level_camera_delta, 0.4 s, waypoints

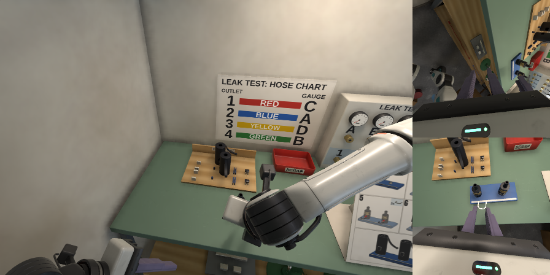R 106 468 295, 4 86 51, 93 15 -33, 24. L -91 507 182, 53 78 34, 32 -55 77, 35. Base. Camera 554, 0 56 83, 100 0 0

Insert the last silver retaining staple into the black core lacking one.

R486544512514483480494 L500500500 B500500500
